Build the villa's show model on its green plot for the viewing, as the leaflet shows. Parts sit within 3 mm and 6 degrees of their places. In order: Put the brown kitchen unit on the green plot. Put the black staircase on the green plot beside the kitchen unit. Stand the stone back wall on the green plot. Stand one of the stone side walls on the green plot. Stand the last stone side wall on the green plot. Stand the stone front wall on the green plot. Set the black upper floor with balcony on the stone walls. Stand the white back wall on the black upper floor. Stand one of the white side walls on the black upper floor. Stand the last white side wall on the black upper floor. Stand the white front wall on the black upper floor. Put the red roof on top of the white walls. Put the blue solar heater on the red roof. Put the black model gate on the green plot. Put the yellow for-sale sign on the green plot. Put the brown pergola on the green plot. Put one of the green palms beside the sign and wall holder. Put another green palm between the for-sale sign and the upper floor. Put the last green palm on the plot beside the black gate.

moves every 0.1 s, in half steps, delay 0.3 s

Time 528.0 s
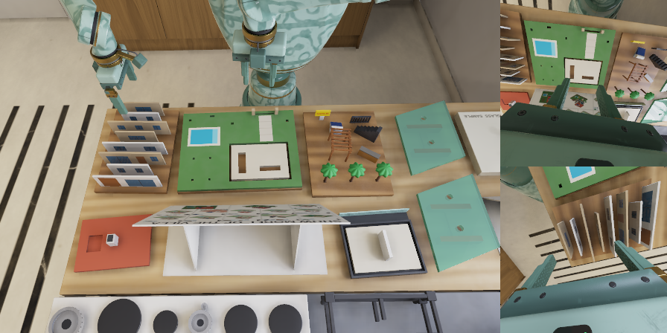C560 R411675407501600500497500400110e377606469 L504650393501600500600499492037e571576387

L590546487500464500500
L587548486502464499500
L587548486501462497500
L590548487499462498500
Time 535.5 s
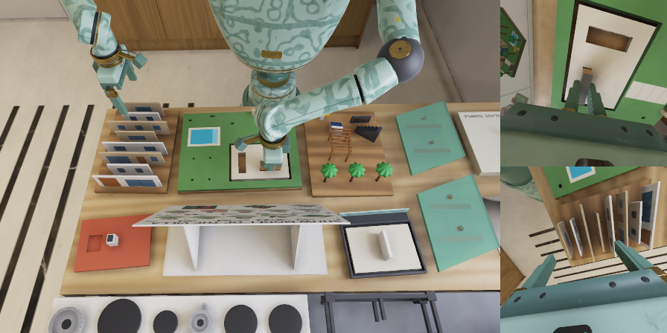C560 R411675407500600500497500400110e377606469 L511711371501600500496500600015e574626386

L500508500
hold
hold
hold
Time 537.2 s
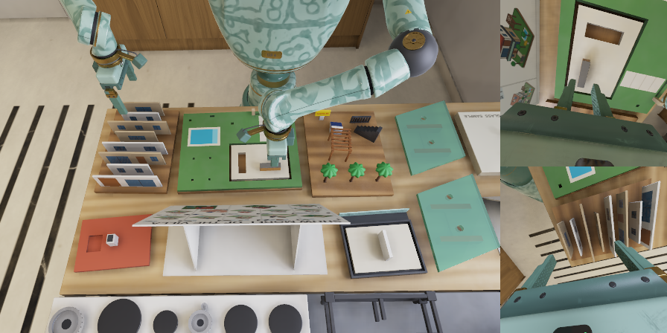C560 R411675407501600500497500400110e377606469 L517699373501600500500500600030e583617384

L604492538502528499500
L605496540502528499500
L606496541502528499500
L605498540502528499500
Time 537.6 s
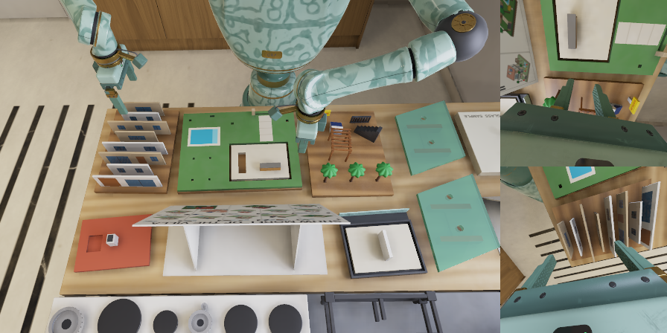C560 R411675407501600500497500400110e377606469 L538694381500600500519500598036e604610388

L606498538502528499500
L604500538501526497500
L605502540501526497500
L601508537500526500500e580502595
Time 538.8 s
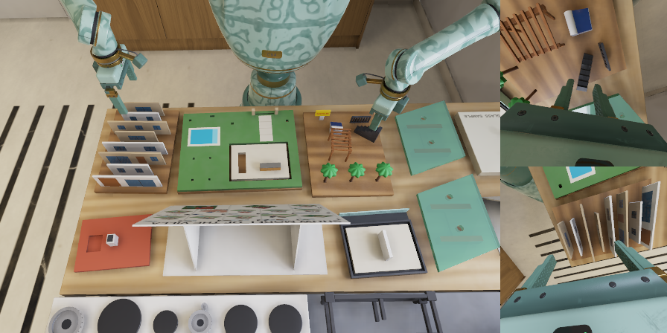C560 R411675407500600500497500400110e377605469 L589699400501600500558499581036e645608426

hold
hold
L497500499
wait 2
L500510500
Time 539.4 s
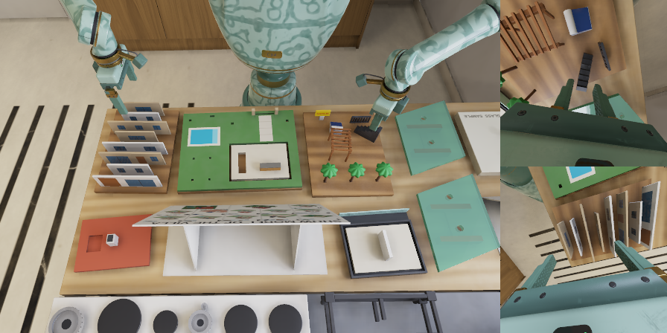C560 R411675407500600500497500400110e377605469 L589699400501600500558499582036e645608426

L500524500
L501540502
L501550502e491524487
L500542500e493522490
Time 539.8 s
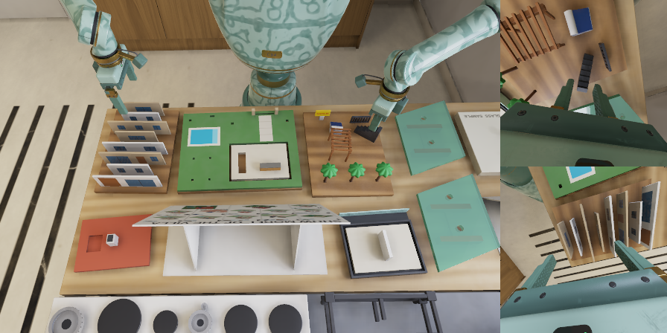C560 R411675407500600500497500400110e377605469 L588700400501600500558499581036e644609425

L498528501
L499514503
L500506500
hold
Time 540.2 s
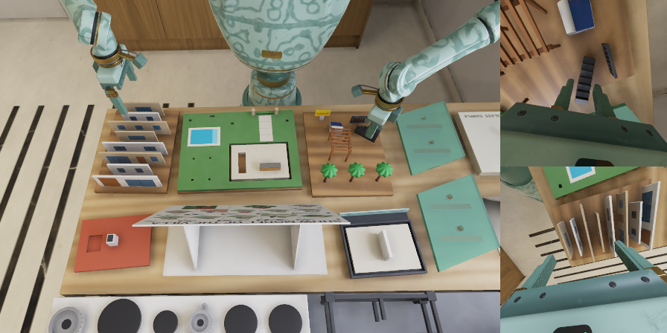C560 R411675407500600500497500400110e377606469 L588710400501600500558499581036e642613422

L500500500
L500500500500500500464
hold
hold
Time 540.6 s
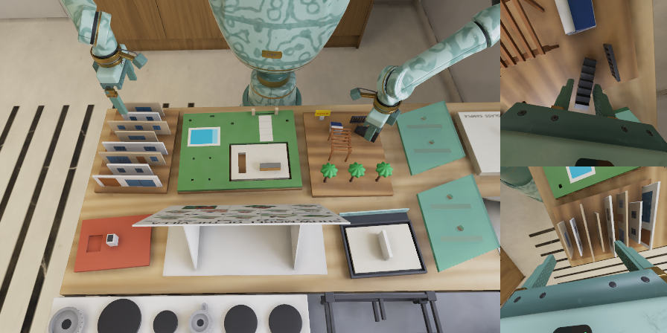C560 R411675407500600500497500400110e377606469 L588711400501600500558499582036e642614421

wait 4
L501500502
hold
hold
L501488502
L501474502
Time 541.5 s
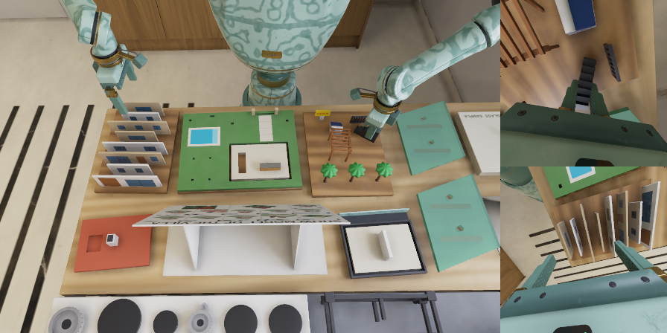C560 R411675407500600500497500400110e377606469 L588711400501600500558499581022e642614422

L496452501500504500500
L488434496500506500500
L470426492500512500500
L453426488500518500500
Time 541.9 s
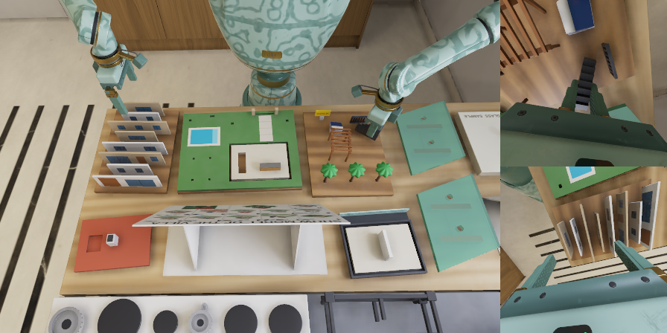C560 R411675407500600500497500400110e377606469 L588706400501600500559499581022e643611424

L434442482502522499500
L418460479502524499500
L407480474501526502500
L403496472501526502500e418498413
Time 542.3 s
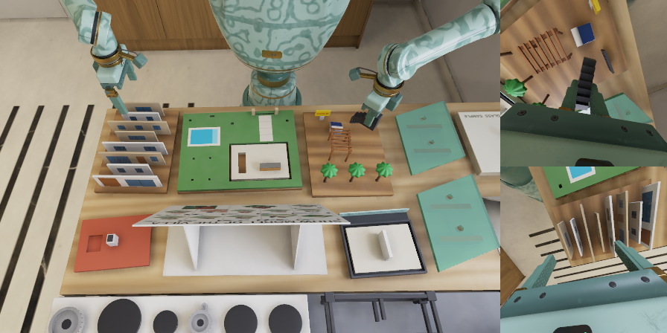C560 R411675407500600500497500400110e377606469 L578690397501600500568499573022e640607418

L401504473500526500500
L403508475498524501500
L403510475499524503500
L403510475499526503500
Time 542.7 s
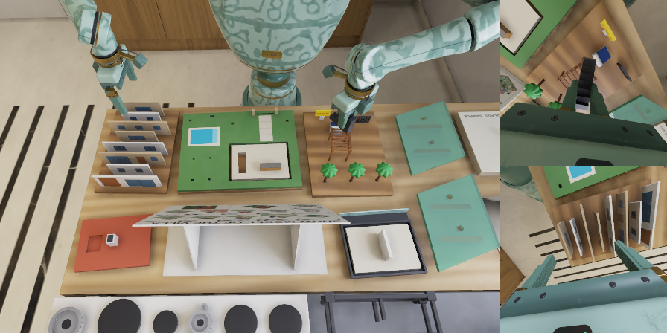C560 R411675407500600500497500400110e377605469 L557689391502600501582498558022e622607399

L404510474498526501500
L401508473498526501500
L404508474498526501500
L404510474498526501500
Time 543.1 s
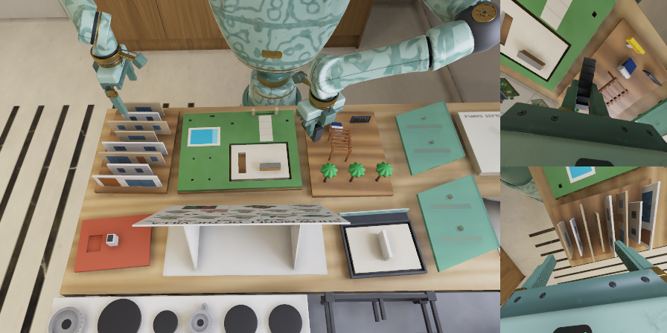C560 R411675407500600500497500400110e377605469 L535691385502600500591498541022e601609387

L404512474499524503500
L404516474501524502500
L406522472498524501500
L410530475498522501500
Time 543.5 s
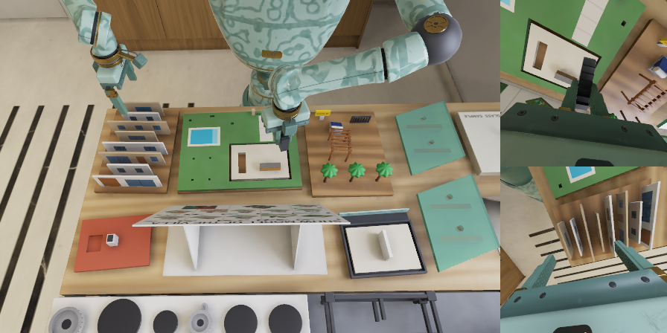C560 R411675407500600500497500400110e377605469 L514693379501600500597499522022e580611383

L428542479498516501500
L450548483498510501500
L473540489
L492528496
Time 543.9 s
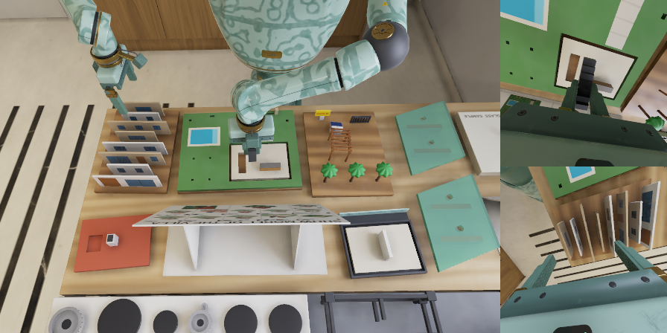C560 R411675407500600500497500400110e377605469 L494700374502600501600498506022e559617385

L502516499498500501500
hold
hold
hold
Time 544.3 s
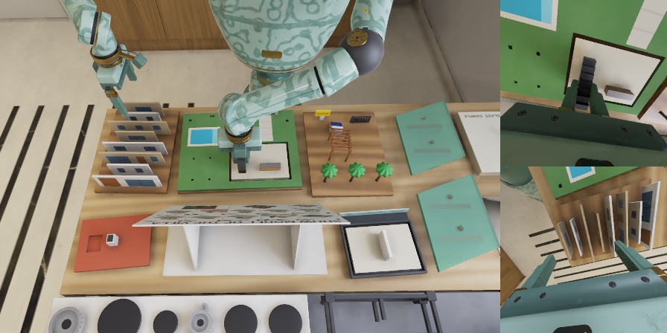C560 R411675407500600500497500400110e377605469 L490707373501600500600499504022e554622388

hold
L502504499
L502508499
L500510500
L500510500
L500508500
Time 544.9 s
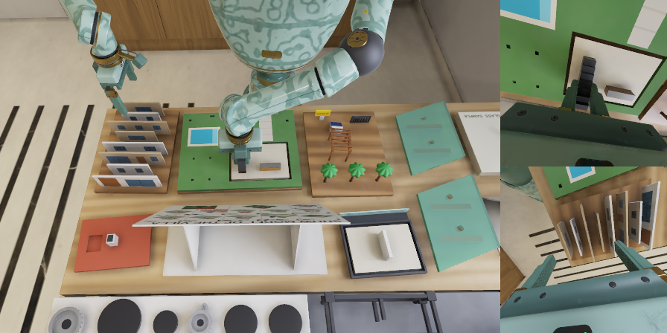C560 R411675407500600500497500400110e377605469 L491707372501600500600499504022e554622388

L500508500
L501508502
L501508502
L500506500
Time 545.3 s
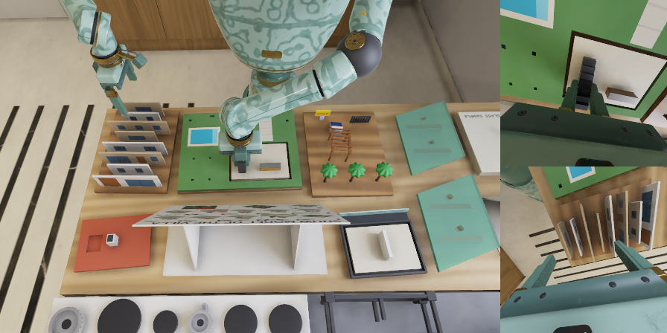C560 R411675407500600500497500400110e377605469 L490710372501600500600499504022e553624389

hold
hold
R499498498500500500460 L500500500500500500514
R497502495500500500460 L500498500
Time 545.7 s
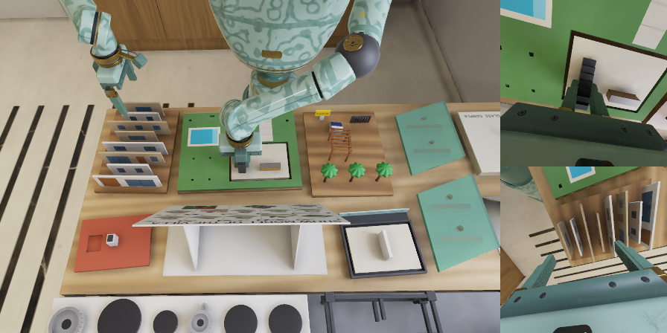C560 R411675407500600500497500400110e377605469 L490712372501600500600499504022e553625389

R494518492500500500460 L501488502
R493538490500498500460 L501472502
R494560492498498501460 L502448499
R497574495498498501486 L504428499500498500500
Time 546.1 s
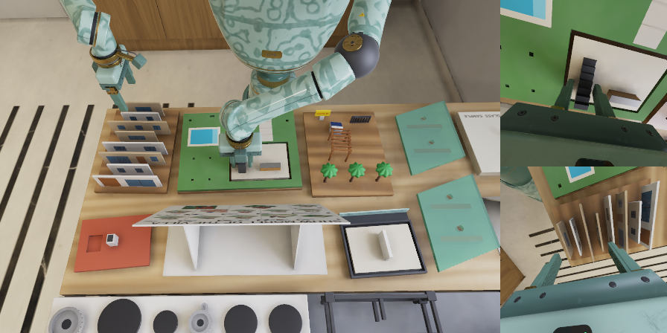C560 R411675406500600500497500400063e377606468 L490711372501600500600499504036e553624389

R499568498 L519422496500488500500
R500556500 L541428489500474500500
R501540502 L555442484502456499500e563472486
R501522502 L564462483502440499500e568486490
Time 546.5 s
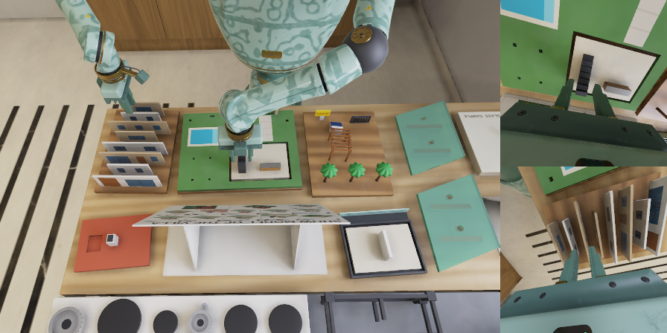C560 R410688404500600500498500400020e378609465 L491701372501600499600499505036e555617386

R500510500 L567474481500432500500
R500502500 L565480482500434500500
L564484483502434499500
L564488483502434499500
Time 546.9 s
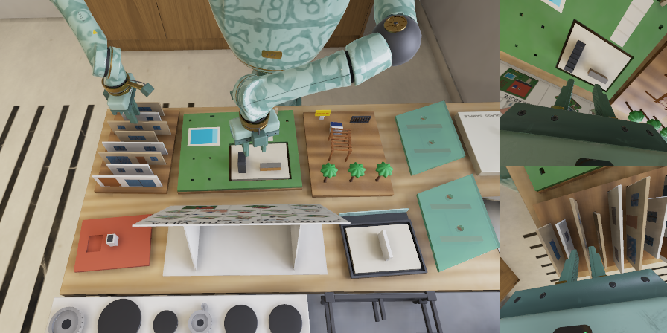C560 R410697404500600500498500400020e378612462 L504688368501600499591500542036e572610383

L564488480500434500500
L565490482500434500500
L565490482500434500500
L564490483500434500500
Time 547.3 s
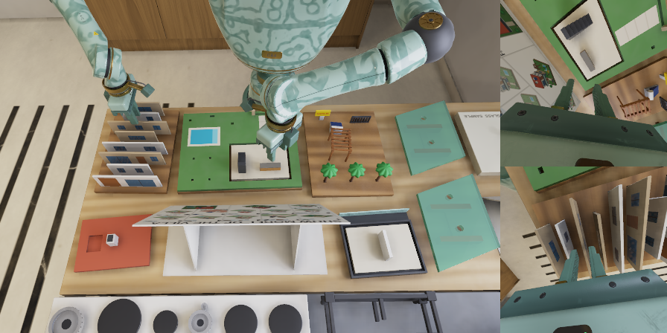C560 R409697404500600500498500400020e378612462 L518684364501600500558500581036e586609383

L564490483500436500500
L565490482500434500500
L565490482502434499500
L564490483502434499500
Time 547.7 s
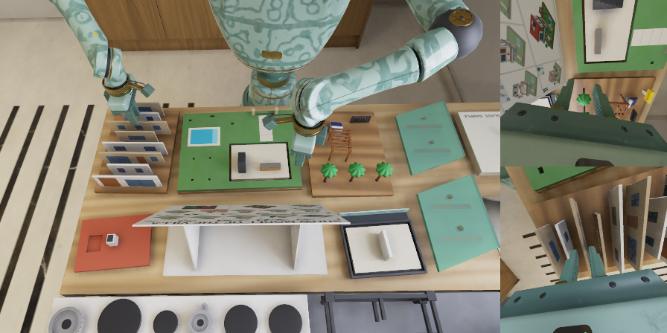C560 R410697404500600500498500400020e378612462 L530682361500600500516500599036e596609385

L562490481499434498500
L564490483499436498500
L565490482500434500500
L565488482500434500500
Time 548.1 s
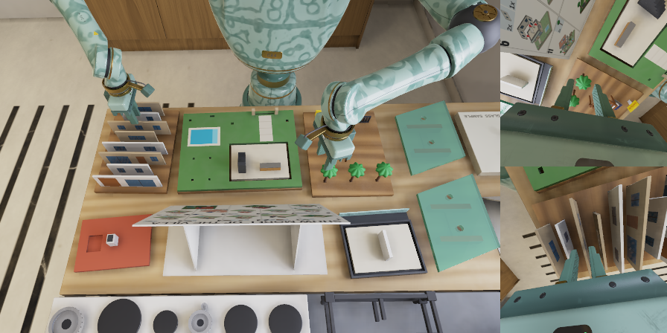C560 R409697404500600500498500400020e378612462 L545680357501600501466500594036e607609389

L565490482500434500500
L562492481500436500500
L567494481500434500500
L569494480500436500500
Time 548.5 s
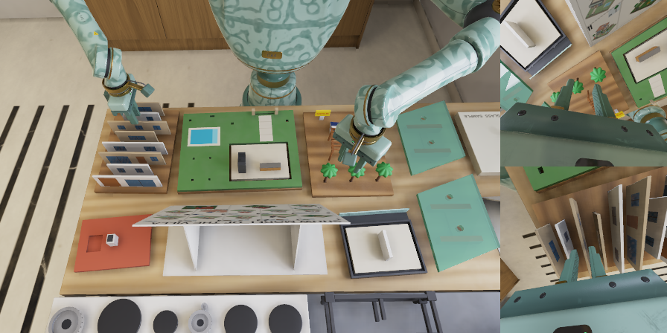C560 R410697404500600500498500400020e378612462 L561677352501600500420500560036e618610396

L573502479499446498500
L570510481499460498500
L550516488500476500500
L524518493
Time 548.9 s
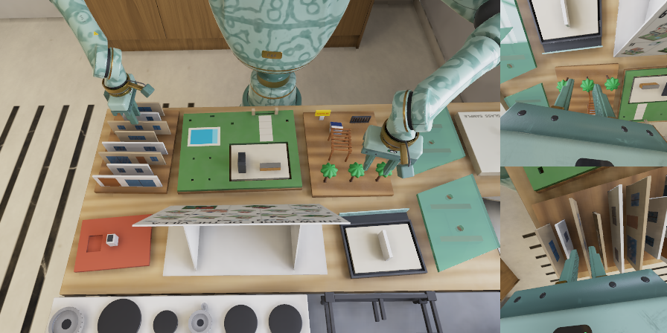C560 R410697404500600500498500400020e378612462 L576676348500600501401500515036e625610401

L509512499
hold
L500498500
hold
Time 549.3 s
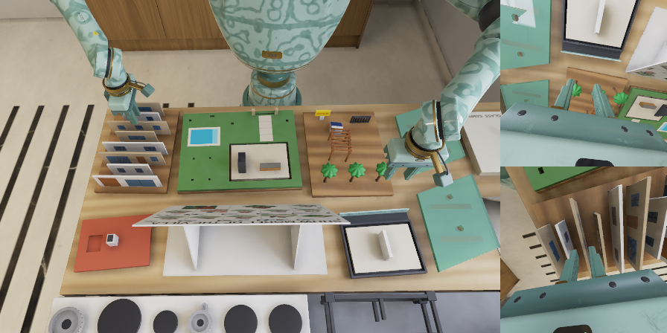C560 R410697404500600500498500400020e378612462 L585680346500600501400500500036e627612403

R500502500
R497516499
R497532499499498503500
R497538499
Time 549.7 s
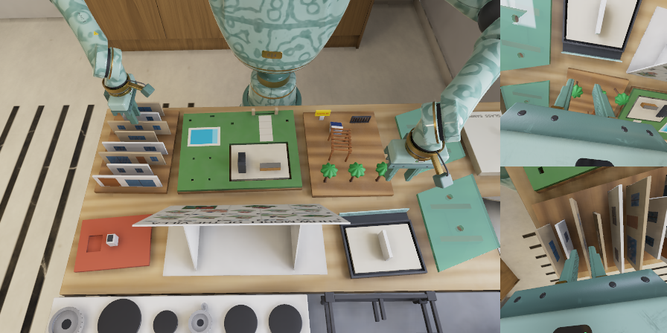C560 R410698404500600500498500400020e378612462 L585680345501600500400501500036e627612403

R500538500
R500524500
R501508502
hold
